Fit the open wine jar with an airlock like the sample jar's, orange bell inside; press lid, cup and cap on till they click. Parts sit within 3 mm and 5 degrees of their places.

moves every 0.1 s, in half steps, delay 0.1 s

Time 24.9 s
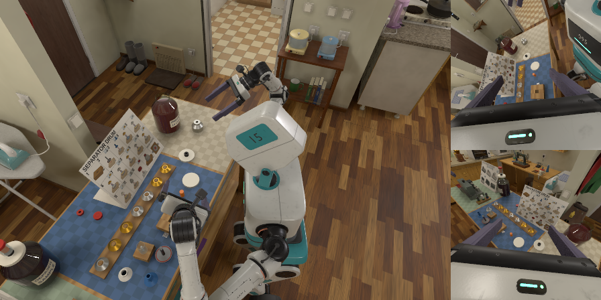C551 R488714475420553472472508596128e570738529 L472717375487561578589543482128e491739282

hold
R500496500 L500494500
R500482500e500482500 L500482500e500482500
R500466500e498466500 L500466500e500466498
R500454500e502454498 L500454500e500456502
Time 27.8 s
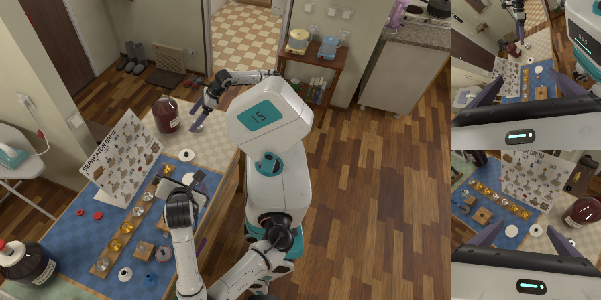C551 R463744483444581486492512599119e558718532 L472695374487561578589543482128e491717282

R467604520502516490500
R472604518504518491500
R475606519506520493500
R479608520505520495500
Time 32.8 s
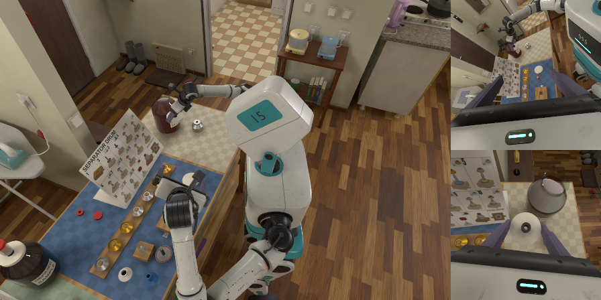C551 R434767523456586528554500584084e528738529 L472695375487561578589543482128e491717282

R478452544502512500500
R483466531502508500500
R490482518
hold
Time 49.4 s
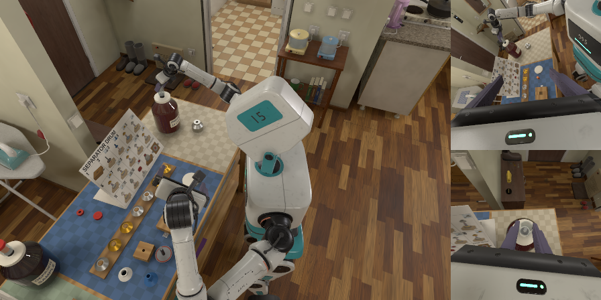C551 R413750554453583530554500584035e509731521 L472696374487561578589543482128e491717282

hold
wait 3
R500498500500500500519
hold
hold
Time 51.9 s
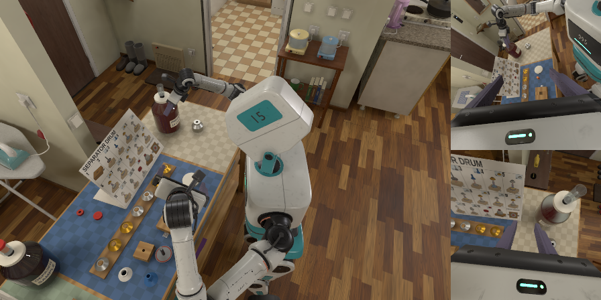C551 R433750507454587516532500595048e518734526 L472695375487561578589542482128e491717282

R523552401497486497500
R525550401497486497500
R527550403498484498500
R527552403498484498500
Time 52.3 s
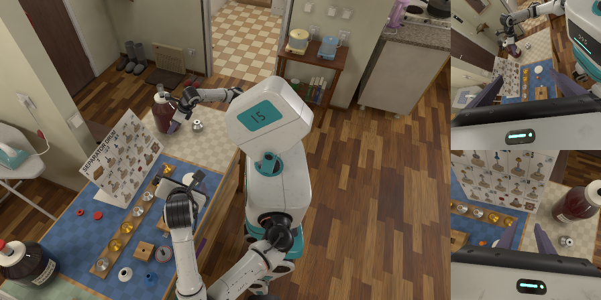C551 R438761485454588510521500598048e516739524 L472695375487561578589543482128e491717282

R527552403498484498500
R526550405498484500500
R526550405498482500500
R526550405500482500500
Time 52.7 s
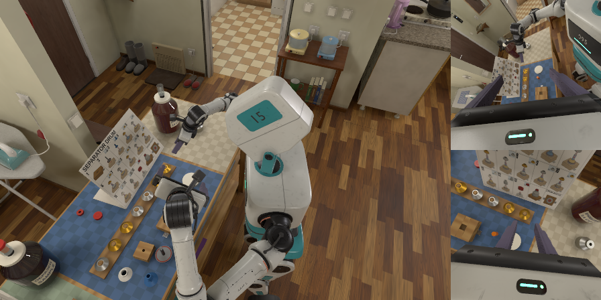C551 R444773464454589504509501600048e511744520 L472695375487561578589543482128e491717282

R526552407500482502500
R526556409499480504500
R525558411499478504500
R519562420499478504500
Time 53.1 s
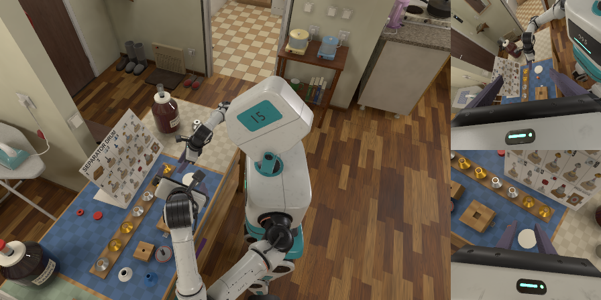C551 R450784444452588497495500600048e505752513 L472695375487561578589543482128e491717282

R512562433499480506500
R505556456499484506500
R499544475499486504500
R498524491
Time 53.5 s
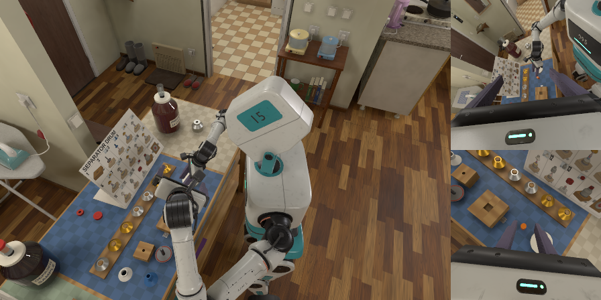C551 R452797432450586491481500598048e503761508 L472695374487561578589543482128e491717282

hold
hold
R500500500
R500504500
R494522499
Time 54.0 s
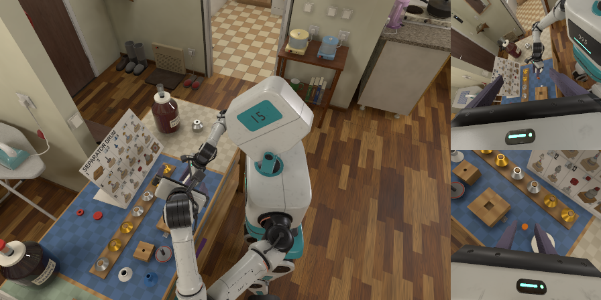C551 R451799431449586489479500598048e505762508 L472695375487561578589543482128e491717282

R488542497
R486552497
R486552497
R488542497
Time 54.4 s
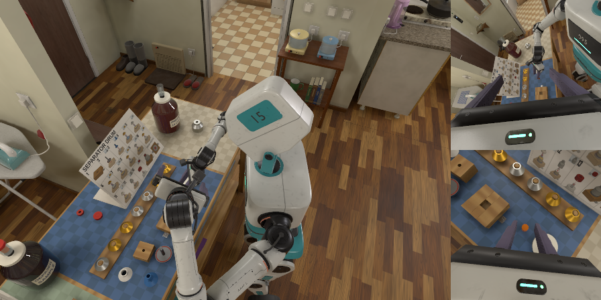C551 R449807431450586489479500598048e506765508 L472695375487561578589543482128e491717282

R492530498
R496516499
hold
hold
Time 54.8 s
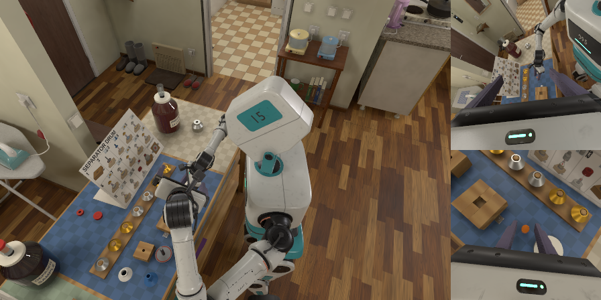C551 R448814430450586489479500598048e508767507 L472695375487561578589543482128e491717282

R500498500500500500468
hold
hold
R500500500
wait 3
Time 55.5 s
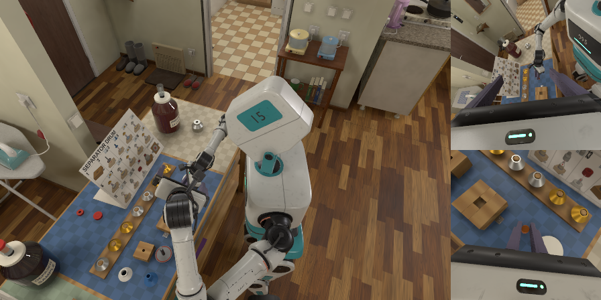C551 R447813430450586489479500598021e508767507 L472695375487561578589543482128e491717282

hold
R500500500500500500492
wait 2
R500470502
R499438506500502500500
R495418523500508500500
R491410543500512500500
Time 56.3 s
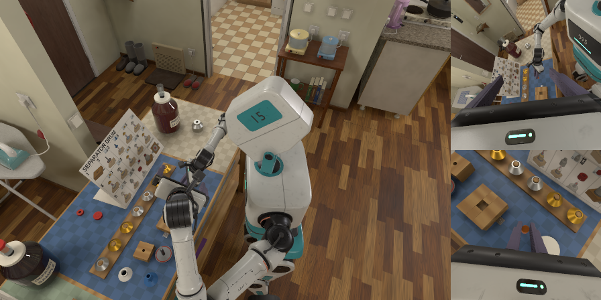C551 R447807431449585489480500598021e506765507 L472695375487561578589543482128e491717282

R487412561500514500500
R486420575502514498500
R484428585502512498500
R483434588500512500500
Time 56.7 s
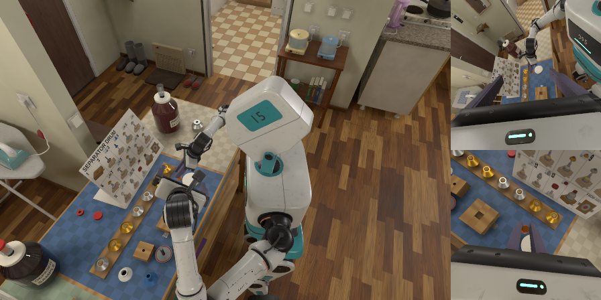C551 R445788443448586494489500599021e506756513 L472695375487561578589543482128e491717282

R484438593500514500500
R484440595500514500500
R484442595500514500500
R485444597502512500500
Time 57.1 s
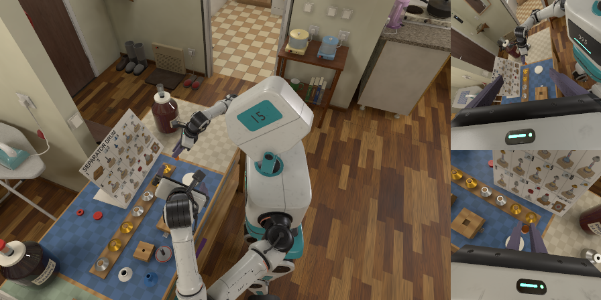C551 R442774463449586499499500600021e514746522 L472695375487561578589543482128e491717282

R485446599502512500500
R485448599500514500500
R485448597500514500500
R485448597502512500500
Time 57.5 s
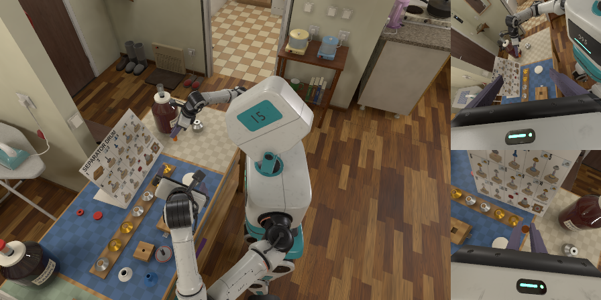C551 R438762485449586504508500600021e522739527 L472695375487561578589543482128e491717282

R487448599502514500500
R487450599500514500500
R484450601502514502500
R485448599502514500500
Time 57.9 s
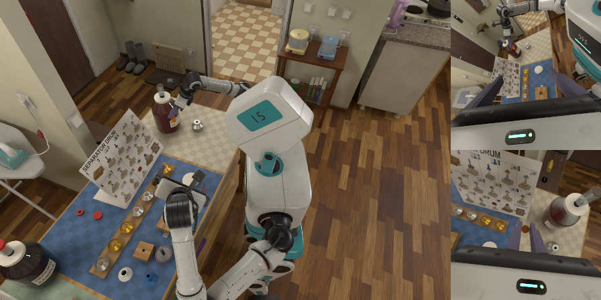C551 R435751506450586508518501598021e525735529 L472695374487561578589543482128e491717282

R483446597502514500500
R481446596502514500500
R479448590502514500500
R477452579502514500500
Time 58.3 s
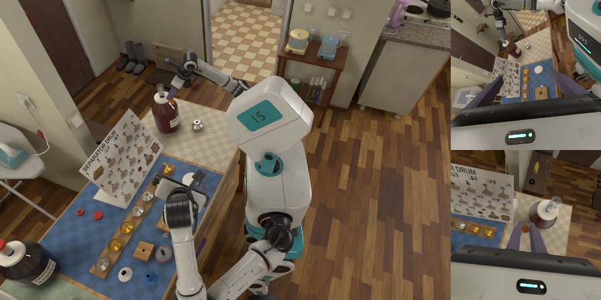C551 R432739528451586513527501596021e521731527 L472695375487561578589543482128e491717282

R475460560504512501500
R477470540503510503500
R486484519
R495494505502502500500
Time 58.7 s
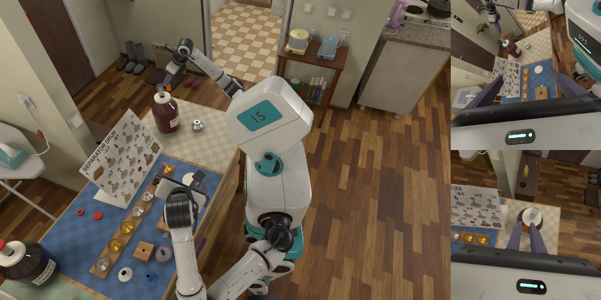C551 R427730541452586517535501594021e513725523 L472695375487561578589543482128e491717282

hold
hold
R478500516
R458500534
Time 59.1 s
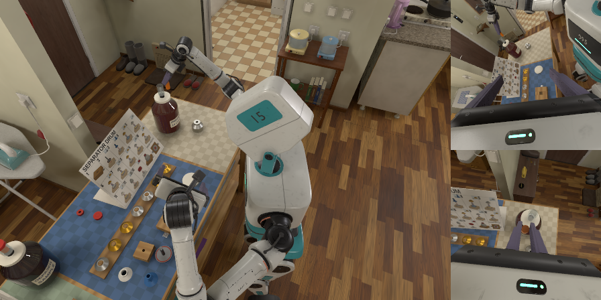C551 R426730542452586519536500593021e512725523 L472695374487561578589543482128e491717282

R448502542
R448506544
R458512536
R470518526
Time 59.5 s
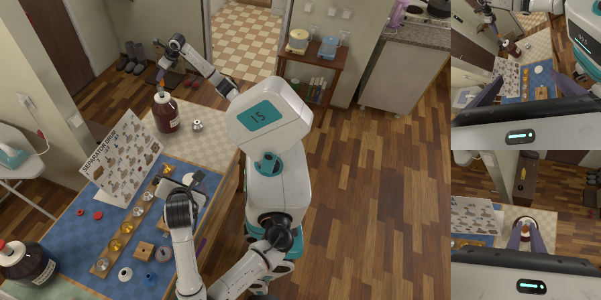C551 R417730550453586518536501593021e504719517 L472695375487561578589543482128e491717282

R484520515
R495518505
R500518500
R500520500
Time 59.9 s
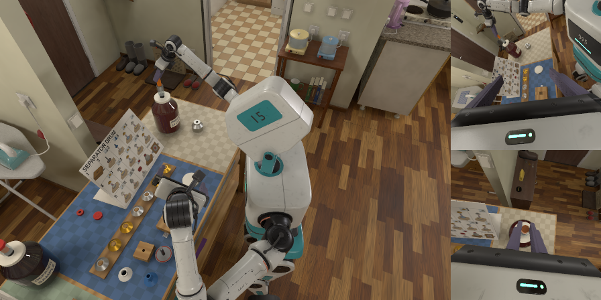C551 R413734554452586519536500593021e502719516 L472695375487561578589543482128e491717282

R500522500
R500526500
R500526500
R500524500
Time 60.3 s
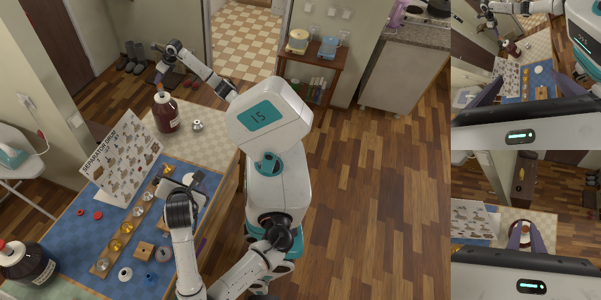C551 R413739554452586519536500593021e503723517 L472695374487561578589543482128e491717282

R500514500
hold
hold
R500500498500500500513
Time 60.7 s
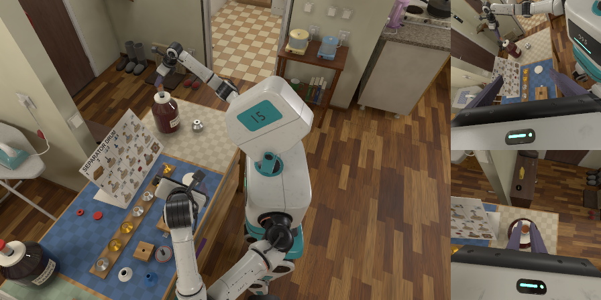C551 R413743554452586519536500593021e504725518 L472695375487561578589543482128e491717282

hold
hold
hold
R502498500500500500540
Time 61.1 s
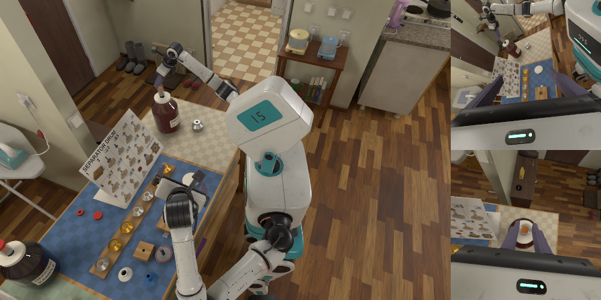C551 R413743553452586519536500593034e504725518 L472695375487561578589543482128e491717282

R509480498500500500540
R522464492500500500540
R549472482500502500540
R571492472500502500534
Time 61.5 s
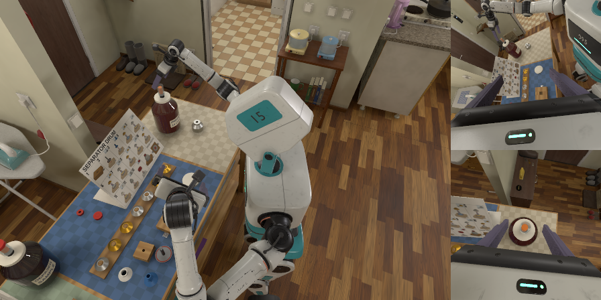C551 R416738552452586519536500593105e505724519 L471695374487561578589543482128e491717282

R578506472500500500500
R569510472
R554508475
R539506482
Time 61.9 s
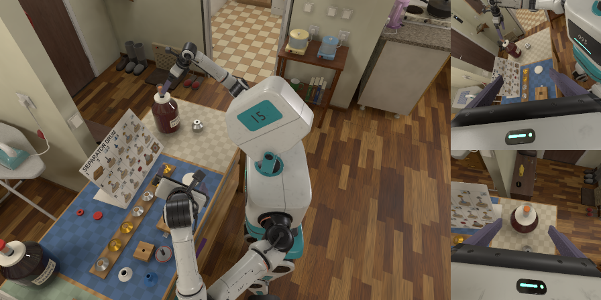C551 R431738546451585520537499593128e520729527 L472695375487561578589543481128e491717282

R521504490
R507502497498500500500
hold
hold
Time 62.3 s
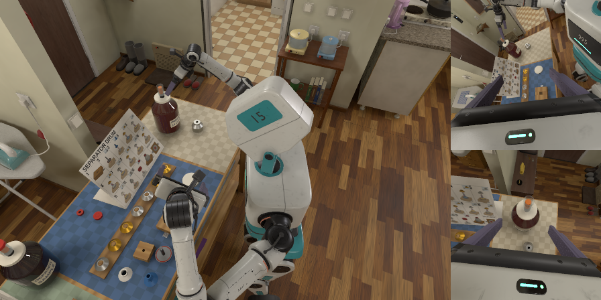C551 R435739544451585519537500593128e526730529 L472695375487561578589542482128e491717282

hold
B500500493
B500500482
B500500469
R503500503 B500500457
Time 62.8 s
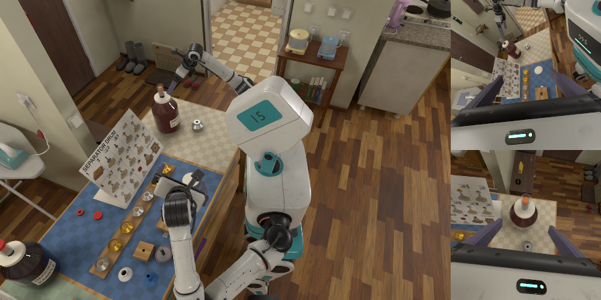C551 R439739547452585520539500592128e529730530 L471695376489561578588543480128e489717284

R503500503 L500500502 B500500447
B500500438
R502500502 L502500502 B500500431
L502500502 B500500427
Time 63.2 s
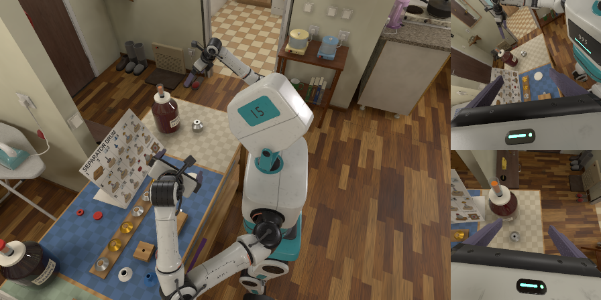C551 R464739565456585528553500585128e551729533 L469695391501561579584543466128e472717297

B500500425
B500500425
B500500427
B500500431
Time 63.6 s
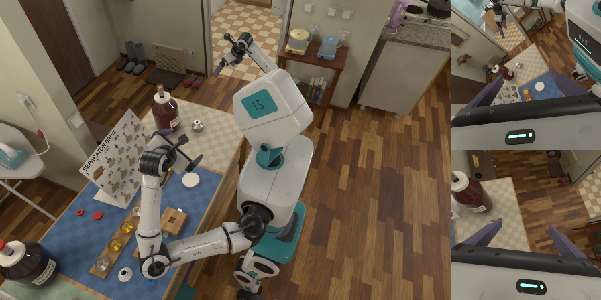C551 R505739582463585537571500571128e582729532 L471695412519561577574542448128e452717319

B500500438
B500500447
R498500500 B500500458
R496500499 B500500469
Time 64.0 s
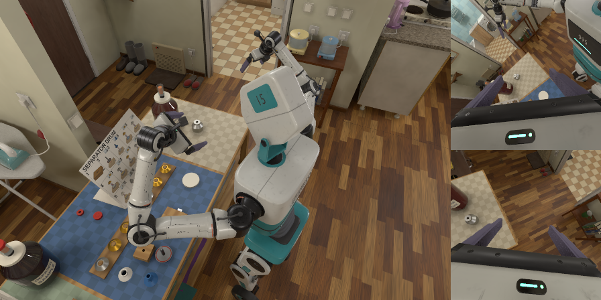C551 R542739590470585543583500556128e608729526 L476695429533561572563542435128e440717341

L498500498 B500500481
hold
R496500499 L498500498
hold
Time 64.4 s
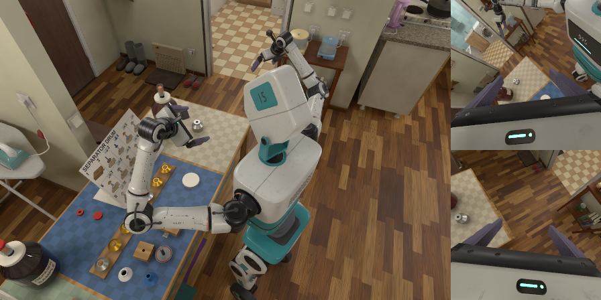C551 R554739590473585545586500551128e616729522 L478695434538561569558542431128e437717349

R500500500
hold
hold
hold
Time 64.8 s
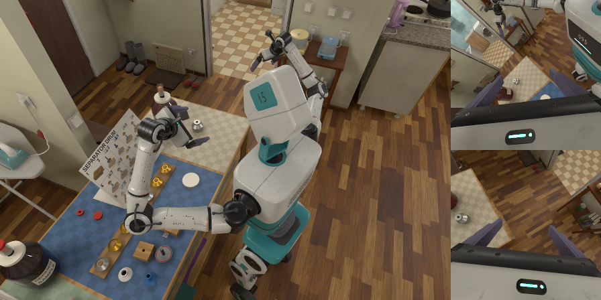C551 R553739590473585545586500551128e615730523 L478695434537561570559543431128e437717349

L477516493497492497460
L450532483495482493460
L428540472494476491460
L413542465492474490500
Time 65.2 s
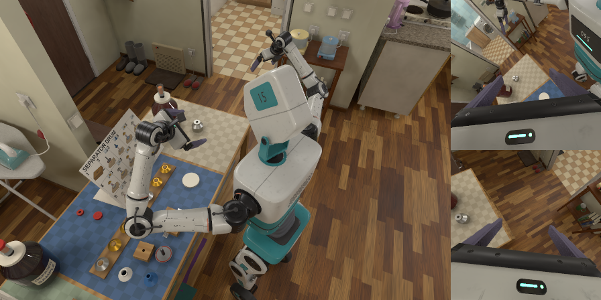C551 R554739590473585545586500551128e615730523 L473699432534562571564540434128e437720344

L408544462492472490460
L406544461492472490463
L406542461492472490500
L406542461492472490500
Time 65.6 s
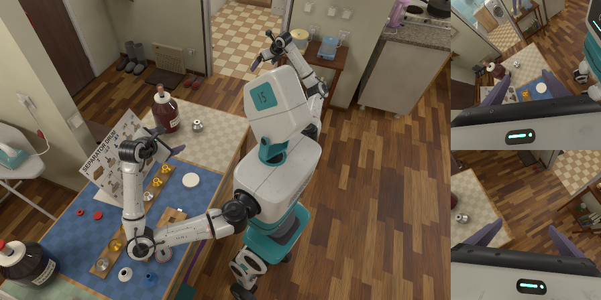C551 R554739590473585545586500551128e615730523 L453708424525563574579531447082e440726330

L406544461492472490500
L406546461494472491500
L408548462493472492500
L408550464493472492500
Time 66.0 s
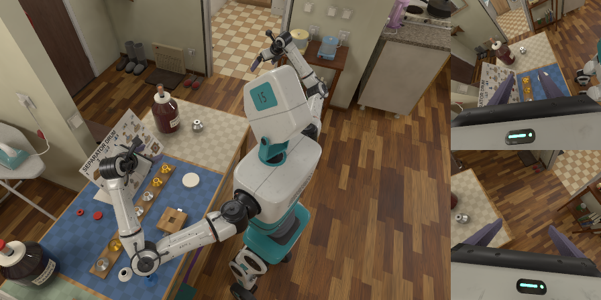C551 R554739590473585545586500551128e615730523 L433718416515565575591521463068e445729320

L409552466493472492500
L411556469493472492500
L413560469493472492500
L412562471493470492500
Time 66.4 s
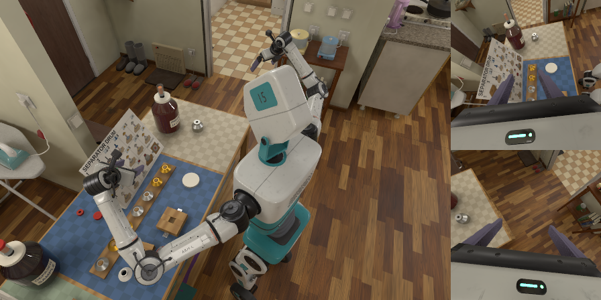C551 R554739590473585545586500551128e615730523 L413729408504568573597514482068e448731314

L414564473493470492500
L415566476493470492500
L419570478493470492500
L421576479493472494500
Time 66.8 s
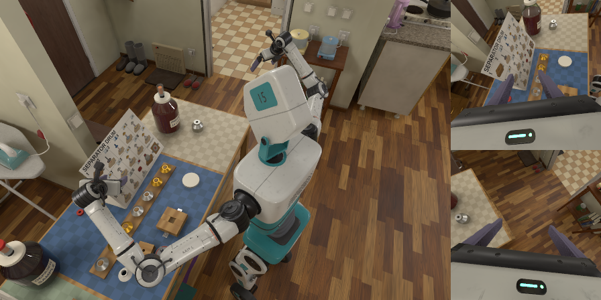C551 R554739590473585545586500551128e615730523 L394743402493571570600507503068e449733313

L422578483493472494500
L425580486493470494500
L429582489493470494500
L432586492493470494500
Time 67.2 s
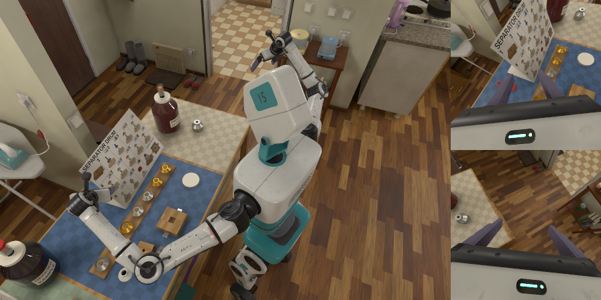C551 R553739590473585545586500551128e615730523 L377760398482575563597502524068e447736316

L438590495493470494500e488518526
L441592498493472496500e488516528
L444592502493472496500
L450594506491470494500
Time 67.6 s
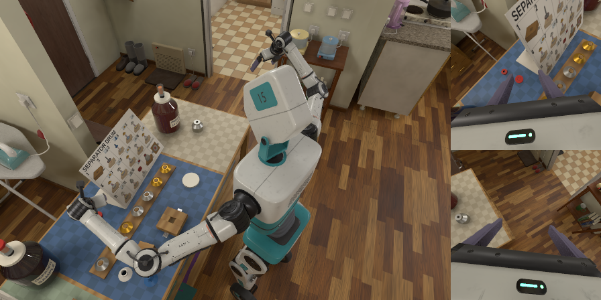C551 R553739590473585545586500551128e615729523 L363780397473580554590500544068e445740322

L458592507491472494500
L465584509493474496500
L476566509494478499500
L486546507494484499500
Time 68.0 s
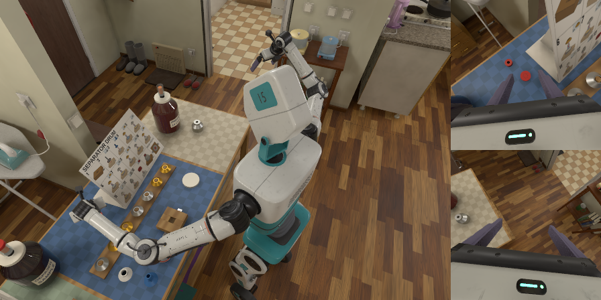C551 R553739590474585545586500551128e615729523 L354800398467584543579499561068e442746332

L495522505496490499500
L499506504
hold
L500500500
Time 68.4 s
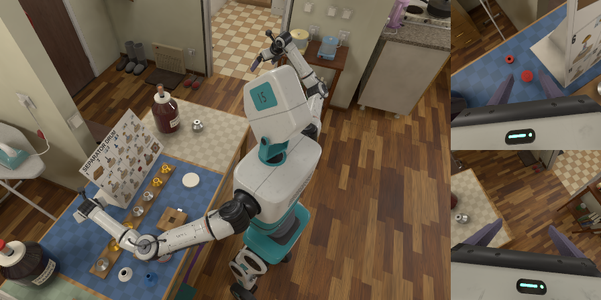C551 R553739590474585545586500551128e615729523 L352806399465585538574500568068e441748336

L500504502
L497522505
L494542511
L491552512
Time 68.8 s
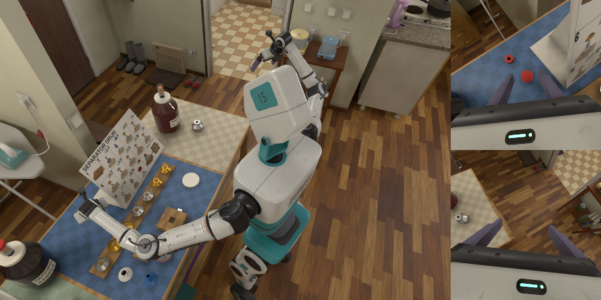C551 R554739590473585545586500551128e615729523 L351809399465585538574500568068e441748337

L489550512
L492542509
L494530507
L497516503
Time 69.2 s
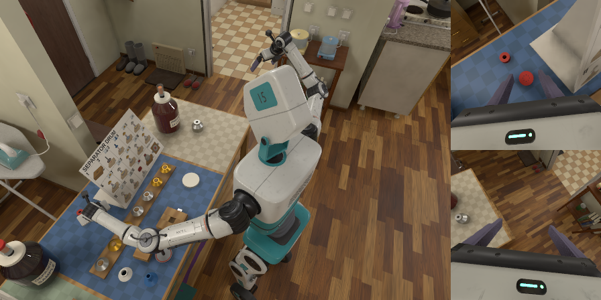C551 R553739590474585545586500551128e615729523 L350819402465585538574500567068e441752344

hold
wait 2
L500500500500500500463
hold
hold
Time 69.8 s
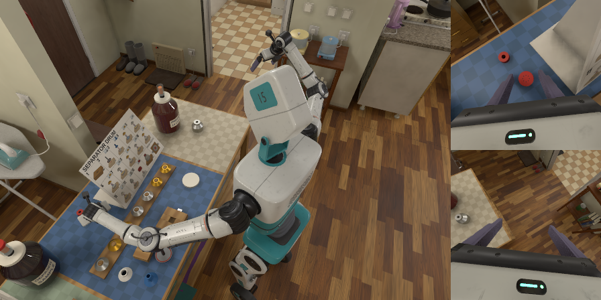C551 R553739590473585545586500551128e615729523 L349821402465585538574500568068e441753345

hold
hold
hold
hold
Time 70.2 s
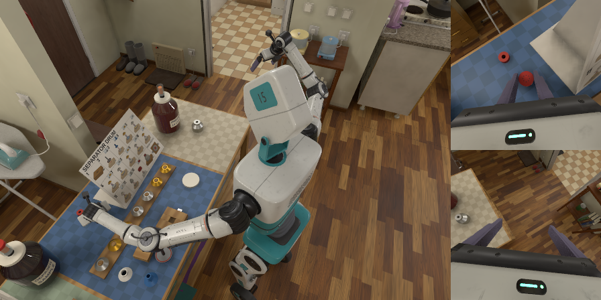C551 R554739590473585545586500551128e615729523 L349821402465585538574500568041e441753345

hold
L500474500
L500446498
L510424490500496500500
L522414484500492500500
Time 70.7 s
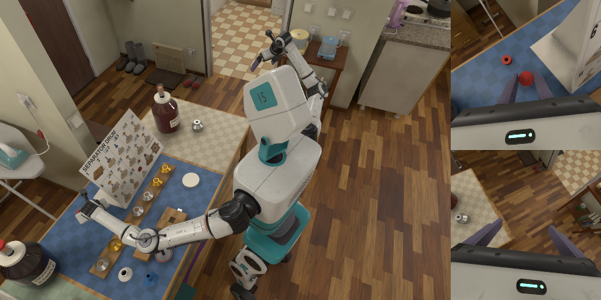C551 R553739590474585545586500551128e615729523 L350813402464585538573500568041e441751343

L534412477500492498500
L543414472500492498500
L549418472500492498500
L553422471500492498500
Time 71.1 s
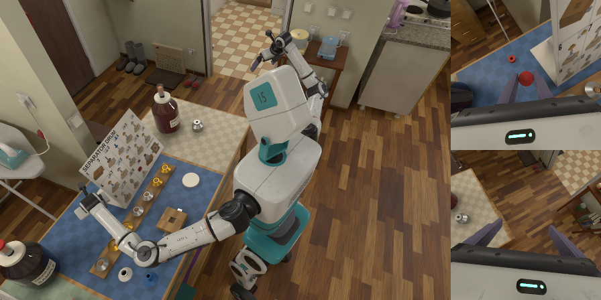C551 R553739590473585545586500551128e615729523 L357794397461585535568501573041e443744329

L555422471500492498500
L557424473500492498500
L556430477500492498500
L549438480500494498500
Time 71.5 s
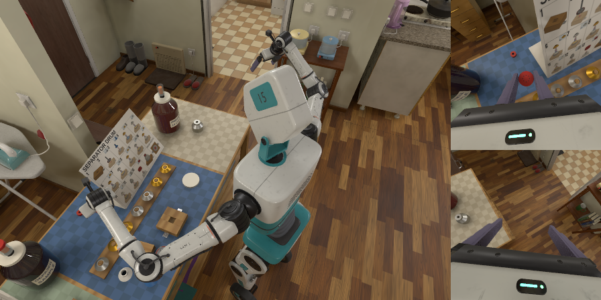C551 R554739590473585545586500551128e615729523 L370777390459585533563501577041e447737316

L536450485500494498500
L524464491
L513482495
L505494497500500500500
